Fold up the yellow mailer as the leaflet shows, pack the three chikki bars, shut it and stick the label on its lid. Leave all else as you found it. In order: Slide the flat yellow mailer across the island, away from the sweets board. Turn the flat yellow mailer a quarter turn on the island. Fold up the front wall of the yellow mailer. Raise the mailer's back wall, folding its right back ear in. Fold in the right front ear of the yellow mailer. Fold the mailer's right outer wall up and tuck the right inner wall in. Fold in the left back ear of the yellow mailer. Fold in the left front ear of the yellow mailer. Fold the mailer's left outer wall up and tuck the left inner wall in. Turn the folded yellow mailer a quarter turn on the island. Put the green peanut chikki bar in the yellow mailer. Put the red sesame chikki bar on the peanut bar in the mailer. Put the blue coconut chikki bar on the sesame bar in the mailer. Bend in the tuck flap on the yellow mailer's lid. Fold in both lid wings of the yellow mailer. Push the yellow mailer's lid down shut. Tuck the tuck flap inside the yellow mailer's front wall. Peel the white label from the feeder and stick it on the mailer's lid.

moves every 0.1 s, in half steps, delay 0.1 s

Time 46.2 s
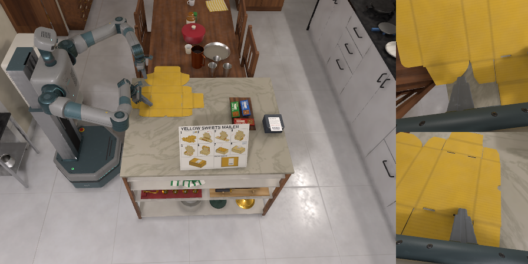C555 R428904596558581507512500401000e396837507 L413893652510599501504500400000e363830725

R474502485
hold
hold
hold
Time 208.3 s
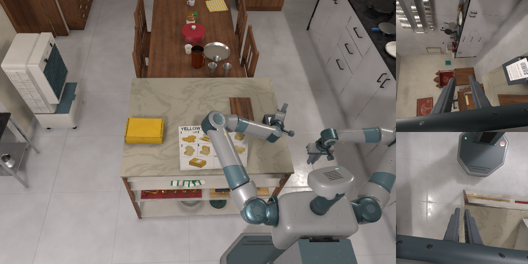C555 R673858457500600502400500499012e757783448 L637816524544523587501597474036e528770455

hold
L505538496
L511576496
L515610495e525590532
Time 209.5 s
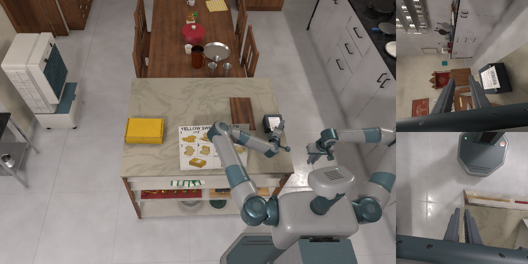C555 R673858457500600502400500499012e757783448 L643857523544523587501597474036e538803464

L517614493e533594498
L511580494e524568497
L505542496e514536498
Le506510500
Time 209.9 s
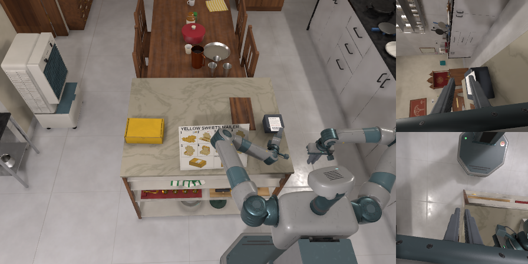C555 R673858457500600502400500499012e757783448 L646875523543523587501597474036e543818464

hold
L499500496
hold
L497514505
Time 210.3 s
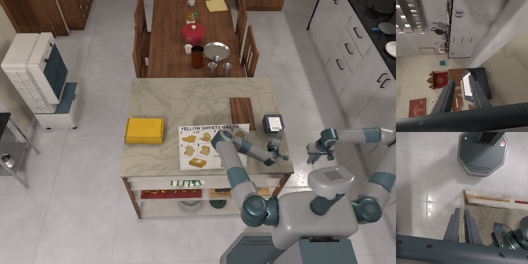C555 R673858457500600502400500499012e757783448 L646877523543523587501597474036e544819464

L496544522
L496558539e515540495
L493554552e513534496
L495534556e515518500
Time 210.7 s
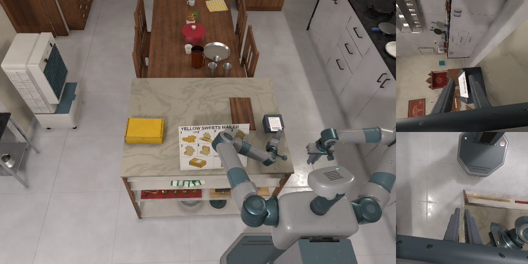C555 R673858457500600502400500499012e757783448 L646884527543523587501597474036e545823463

L495516552e513508502
L497504539e511500503
L498498521e507498502
Le504500501
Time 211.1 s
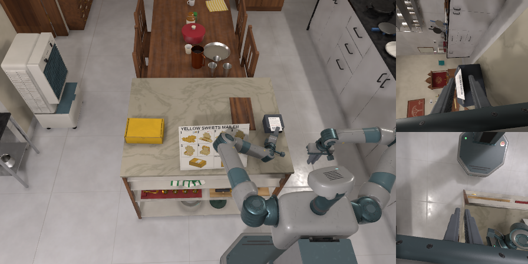C555 R673858457500600502400500499012e757783448 L646888535543523587501597474036e547825463

hold
hold
L497498499
L497498499502500499464
hold
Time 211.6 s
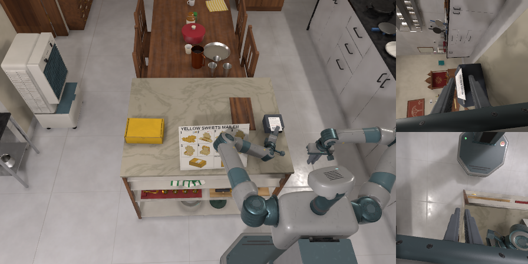C555 R673858457500600502400500499012e757783448 L646887536543523587501596474036e547825463

hold
hold
hold
hold
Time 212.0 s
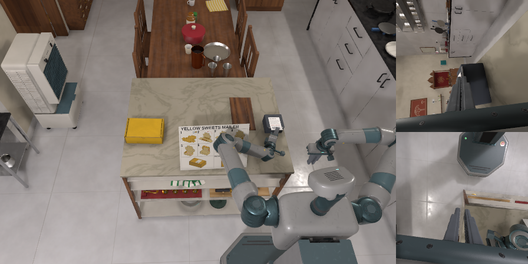C555 R673858457500600502400500499012e757783448 L646886536543521588501597476000e547825463

L498492488
L499456469e487458506
L500418454e480434509
L500386448e473416508
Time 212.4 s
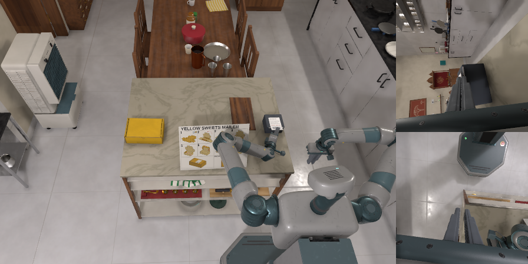C555 R673858458500600502400500499012e757783448 L646883534543522587501597475000e546824463

L497376457e477408507
L492374469e471406503
L487374479e470402499
Re498502501 L480374483e466404492
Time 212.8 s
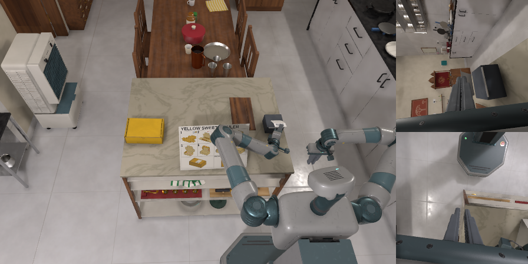C555 R673858457500600502400500499012e757783448 L645863527543523587501597474000e542809464

L476372484e460400487
L474372483500502500500e460400481
L474372485e459404477
L474374485e464406473
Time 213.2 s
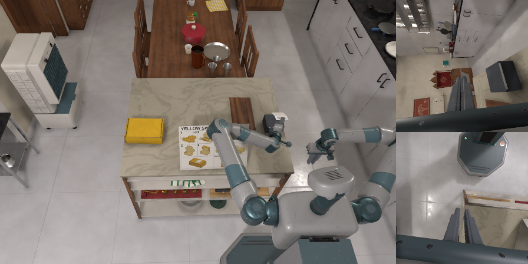C555 R673858457500600502400500499012e757783448 L641842525544523587501597474000e536793463

L473376488e465404469
L475374487e468402464
L479394488e471420467
L486432490e483452478
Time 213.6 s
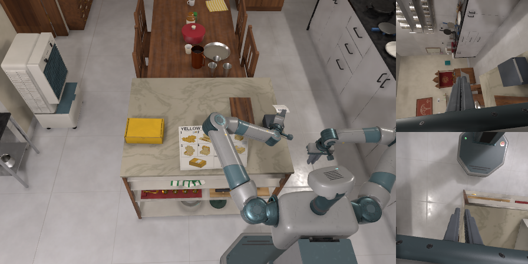C555 R673858457500600502400500499012e757783448 L637822524544523587501597474000e530776458

L494470494e491478490
hold
hold
hold
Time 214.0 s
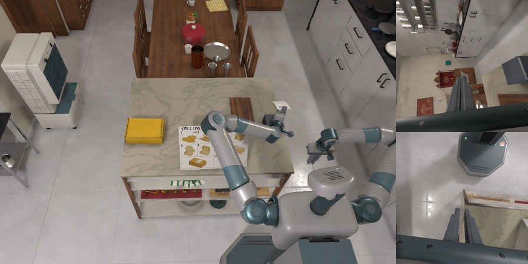C555 R673858457500600502400500499012e757783448 L636816523544523587501597474000e528770455

hold
B500503500
B501508500
B501514500
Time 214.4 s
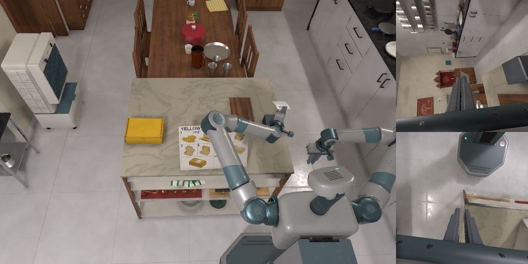C555 R672858457499600502400499499012e757783448 L636816523544523587501597474000e527770455

B501520500
B502525500
B503530500
B503536500
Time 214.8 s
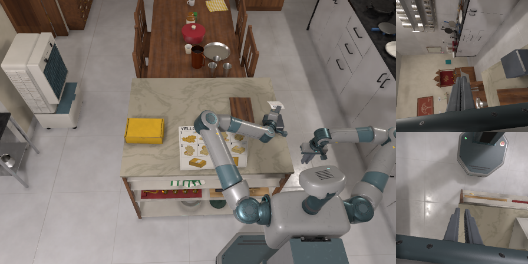C555 R663858458500600502400500499012e748783448 L626816523544523587501597474000e519770455

B503541500
B503545500
B504549500
B504554500
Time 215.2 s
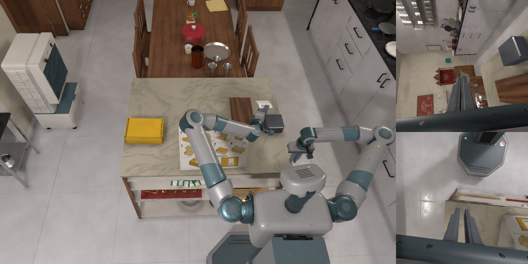C555 R647858458499600502400499499012e731783449 L610817524544523587501597474000e502770456

B505558500
B505561500
B505564500
B505567500
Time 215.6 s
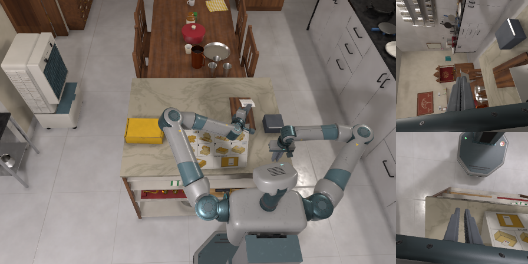C555 R622858460500600502400500499012e706783451 L585816526544523587501597474000e477770458

B505569500
B505570500
B506572500
B506573500
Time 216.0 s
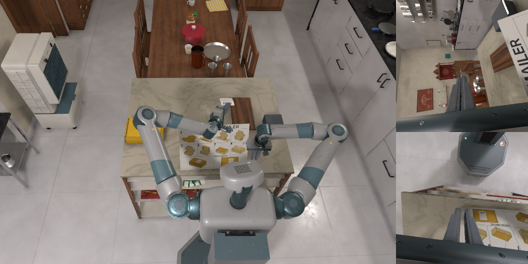C555 R588858462500600502400500499012e676783452 L551816527544523587501597474000e447770459

B506573500
B505573500
B505573500
B505572500
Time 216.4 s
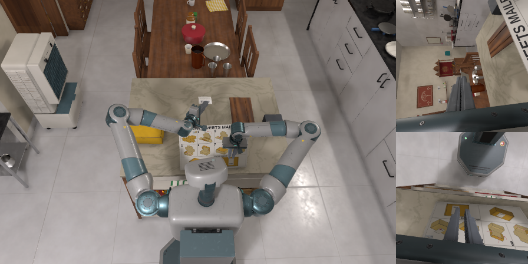C555 R560858463500600502400500499012e644783454 L523817529544523587501597474000e415770461

B506570501
B506569501
B505567500
B505564499
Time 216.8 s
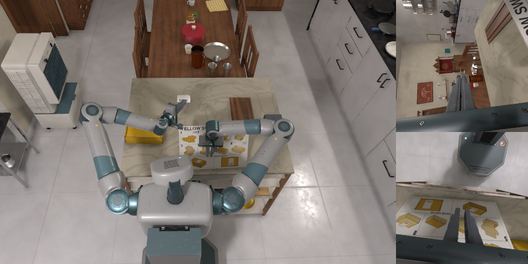C555 R525858465500600502400500499012e613783456 L488816531544523587501597474000e384770463

B505560500
L503496497500500500500 B504557500
B504553500
L501498497 B504549500
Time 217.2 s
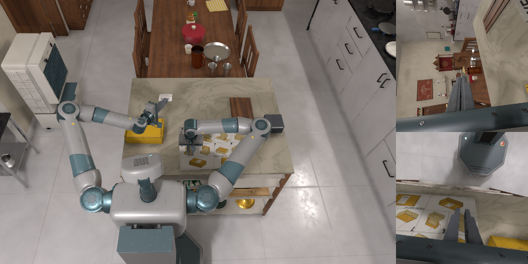C555 R502858466500600502400500499012e586783457 L465816532544523587501597474000e357770464

B504545500
B503540500
B502535500
B502530500
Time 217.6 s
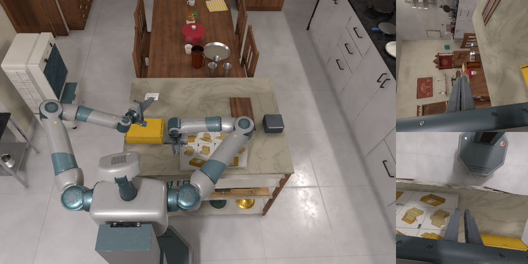C555 R479858468500600502400500499012e566783458 L443817534544523587501597474000e337770466

B502524500
B502519500
B501513500
B500507500
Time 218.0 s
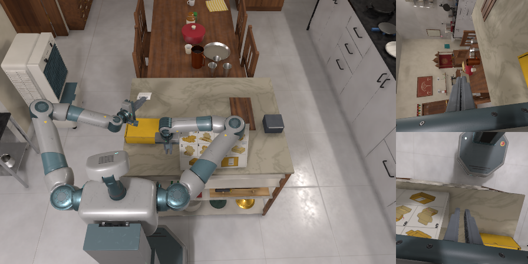C555 R470858468500600502400500499012e555783459 L433816534544523587501597474000e326770466

hold
hold
hold
hold
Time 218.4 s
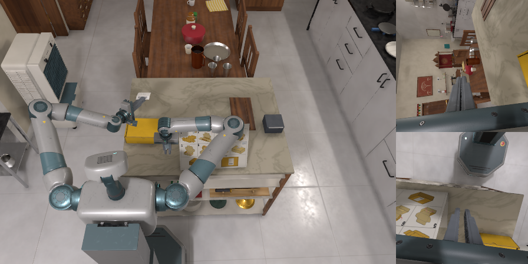C555 R469858468500600502400500499012e553783459 L432816534544523587501597474000e324770466

hold
hold
hold
hold
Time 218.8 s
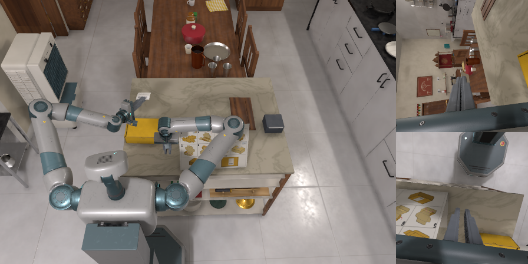C555 R469858468500600502400500499012e553783459 L432817534544523587501597474000e324770466

R487500540 L499534490504500501500
R471502582 L497572484508502500500
R461504615 L495602478511502501500e501602525
R456506627 L493610479513502500500e503612522
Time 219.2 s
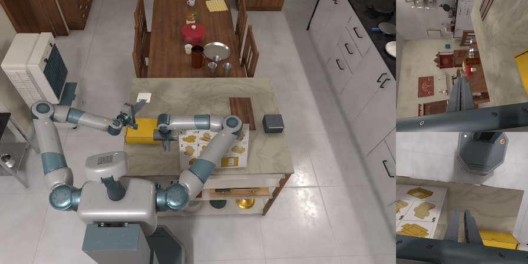C555 R467858476500600502400500499012e551784461 L432823533544521587501597477000e324774467

R457506629 L496612474513502500500e506610519
R459504628 L499610471512502498500e507612515
R459504628e455508529 L499610471513502500500e507612508
R459504628 L498610473513502500500e508614504
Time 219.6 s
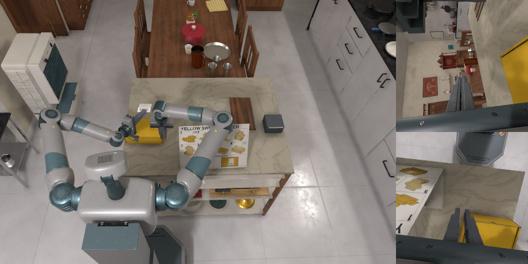C555 R460859498500600501400500499012e541785468 L431842529545515588500599483000e325792471

R457504631 L497612476513502500500e510614499
R455506631 L497606476513502500500e507602496
R455506631 L497576482508502500500e507570496
R457504629 L500540487
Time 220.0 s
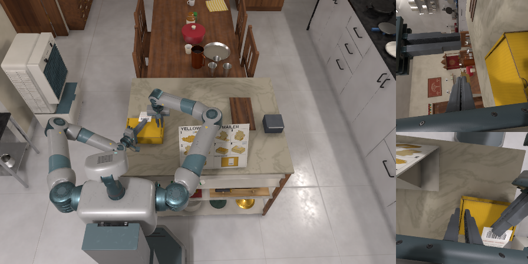C555 R454860517500600501400500499012e528787474 L431858526546509588500599489000e326811471

R459502628
R461504621
R473502586
R485500547
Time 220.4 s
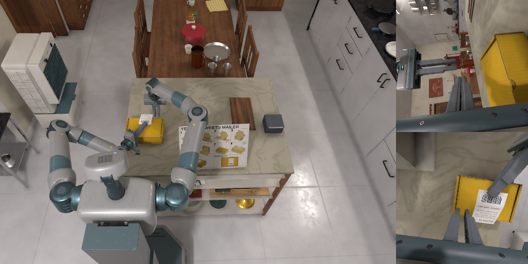C555 R446861541500600501400500499012e510789480 L431864525547508588500600491000e327815471

hold
R501498502
hold
L499498498
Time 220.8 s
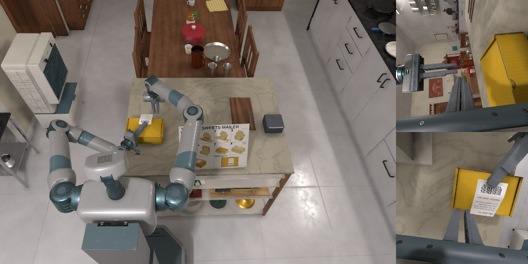C555 R445862544500600502400500499012e504790481 L431864525547508588500600491000e327815471

hold
hold
L499498498
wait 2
R477520493 L501524497
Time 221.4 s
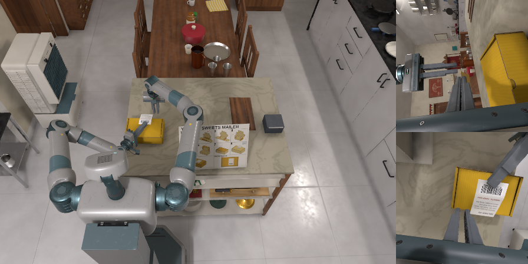C555 R445862544500600502400500499012e505790481 L431864525547508588500600491000e326815471

R451542490 L503548497
R431562486499502498500 L505568494498502501500e515552495
R429568487 L502574493496500499500e513546496
R441576487 L500576487489500499500e513540496
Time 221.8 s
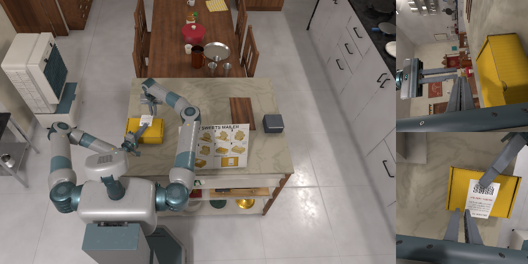C555 R439867544500600502400500500012e500794482 L431870525547508588500600491000e327820470

R461582489 L500574481485500500500e509534495
R481576493 L502552485485500500500
R492562496
R499546496 L503508495
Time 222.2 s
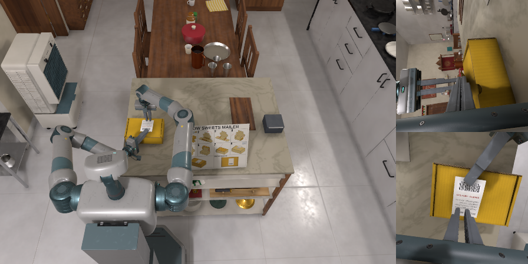C555 R431881542501600502400501500012e492801483 L431882523547514587500599484000e329826469

R501534497
R501520497
hold
L501492497
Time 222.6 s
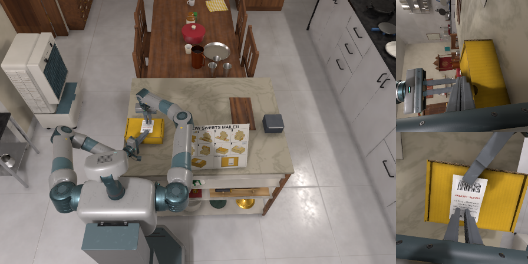C555 R431887542500600502400500500012e492805483 L431883523547516587500598482000e329826469

L501488496500500500514
L502488493
L501490483
L498486454
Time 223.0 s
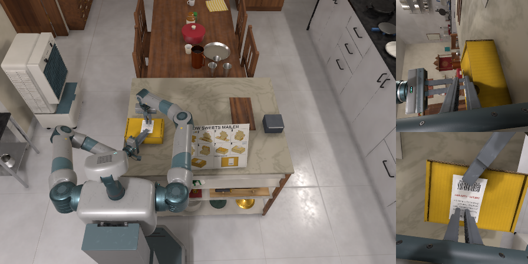C555 R431887542500600502400500500012e492805483 L431882522547516587500598482014e329826469

R501502497 L492480423e473530479
R501490496 L486464402
R501476489 L476448398
R501474462 L475434399
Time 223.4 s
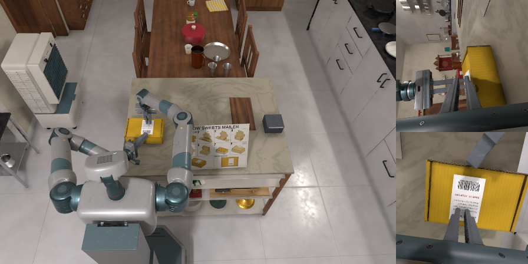C555 R431887542500600502400500500012e492805483 L431880514547516587500598482014e325829467

R502482439 L474432405e469492487
R504506440 L482450430e481494491
R503524461 L491472463e491494497
R501526483 L498488488502500499500
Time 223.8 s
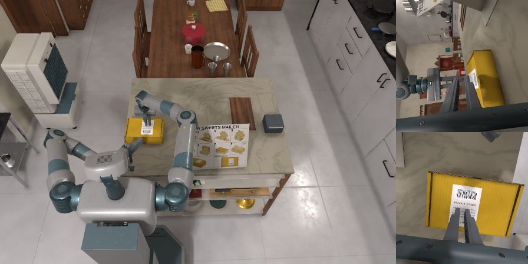C555 R431884535501600503400501500012e497802482 L426869497547516587500598482014e320829464

R500514494 L499496498
R501490496
R500476487
R501474462
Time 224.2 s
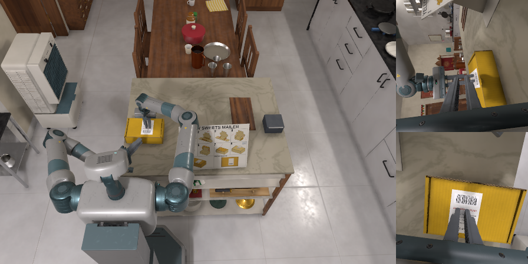C555 R431887533500600502400500500012e498804482 L425868496547515587500598482014e320828464

R502484439
R503508442
R503526461
R503526482
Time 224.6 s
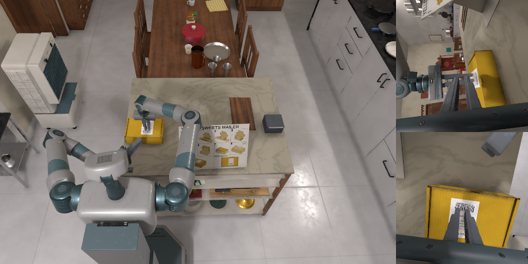C555 R431885526500600503400500500012e503802482 L425868495547515587500598482014e319828464

hold
hold
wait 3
L503498497
L505498496
